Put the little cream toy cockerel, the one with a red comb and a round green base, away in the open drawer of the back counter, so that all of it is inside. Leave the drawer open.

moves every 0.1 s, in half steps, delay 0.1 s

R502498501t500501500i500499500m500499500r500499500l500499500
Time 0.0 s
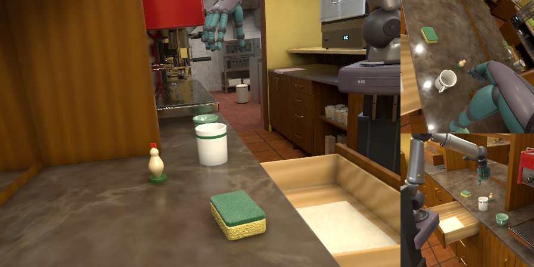C516 R516500464500600500436500423096t515488623i521606624m504606625r487607622l472604602e612414495

R494504495t500512501i500488501m500488500r500488500l500491505
R483510483t500511501i500487501l500492504
R466522466t500514501i500487501m500488500r500489500
R448534447t500506500i500495500m500495500l501495502
R434544430t500505500i500496500m500495500r500495500l500495502
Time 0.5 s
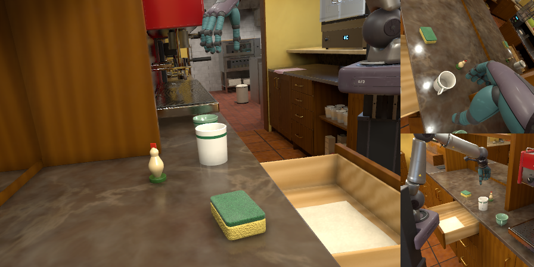C516 R511503460500600500436500423073t515503625i521590626m504592625r488593622l473593608e606416494

R421552420t500503500i500497500m500495500r500495500l500497501
R415556414t500511500i500496500m500497500
R412556412t500501500i500501500m500499500
R412556412t500511500i500495500m500497500
R414558410t500496500i500501500m500499500
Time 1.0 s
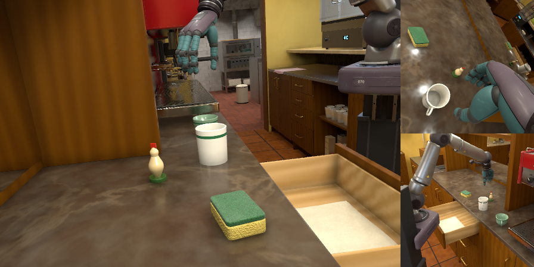C516 R495513445501600500436501423063t515509625i521587626m504588625r488588622l473587610e590423490

R415560412
R417562413
R418566414
R420572415
R427576425
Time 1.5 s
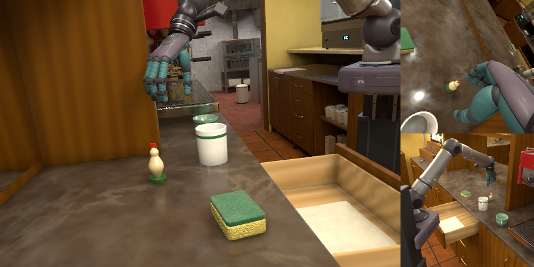C516 R476527425501600500436501423066t515506625i521587626m504587625r488588622l473587610e568443476

R437578435
R455570454
R472558471
R488538487
hold
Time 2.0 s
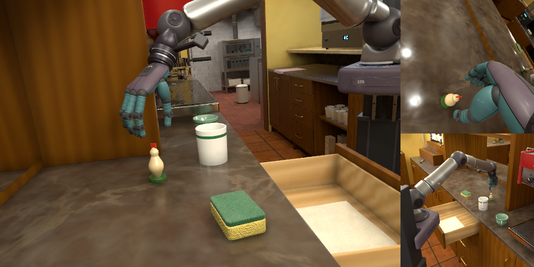C516 R466541415501600500436501423066t515506625i521587626m504587625r488588622l473587610e559459469

hold
hold
R502500501
hold
R502502501t500505500i500496500m500495500r500495500l499498500
R502516501l499498500
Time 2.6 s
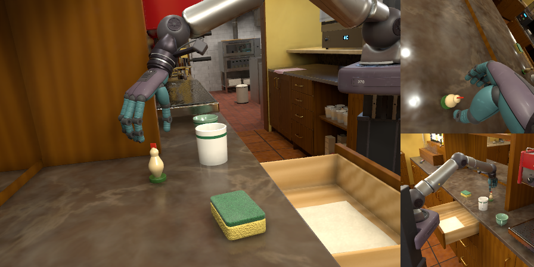C516 R466542415500600500436500423066t515506625i521587626m504587625r488588622l473587610e558460469

R500536503i500496500m500495500r500495500l499499499
R499562502t500501500i500500499m500499500l499500498
R497578503t500509499i500495499m500497499
R499580502t500501500i500499500m500499500l500502498
R500572503t500510499i500494500m500497500l500502499
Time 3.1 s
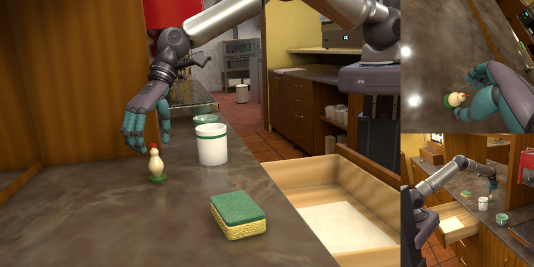C516 R465552415500600500436500423051t515515624i521581625m504581625r488582622l472583609e555467469

R502558501t500497500i500500501m500501500
R503544503m500501500
R503526500i500502500
hold
R503502500
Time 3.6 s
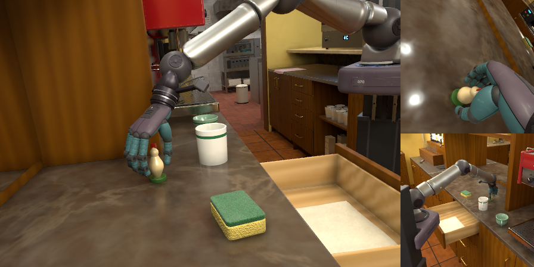C516 R465563415500600500436500423053t515513624i521581626m504581625r488582622l473584609e553472469

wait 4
R504496501
hold
hold
hold
Rt500502500i500499500m500499500r500499500l500498500
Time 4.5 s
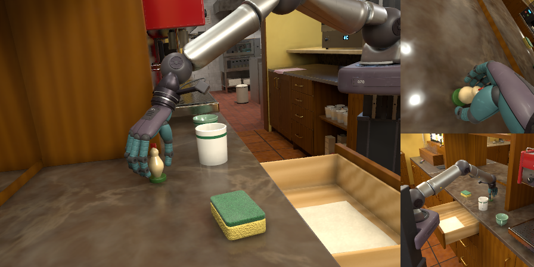C516 R465563415500600500436500423052t515514624i521581625m504581625r488582622l473583609e553471469

Rt500506500i500495500m500495500r500495500l500494500
Rt500505500l500494500
Rt500504500i500495500m500495500r500495500l500494500
Rt500504500i500495500m500495500r500495500l500494500
Ri500495500m500495500r500495500l500494500
Rt500503500i500495500m500495500r500495500l500494500
Rt500503500i500495500m500495500r500495500l500494500
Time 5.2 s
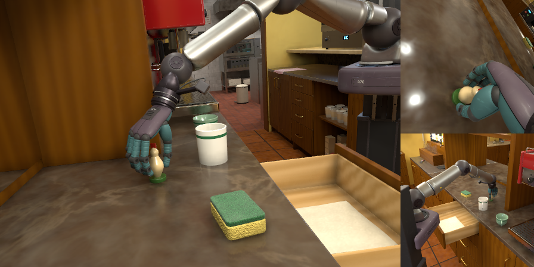C516 R465563415500600500436500423038t515520624i521573625m504573625r488574622l472574609e553471469

Rt500504500i500495500m500495500r500495500l500495500
Rt500504500i500495500m500495500r500494500l500495500
Rt500504500i500495500m500495500r500494500l500495500
Rt500499500i500495500m500501500r500494500l500495500
Rt500505499i500498499m500499499l500498500
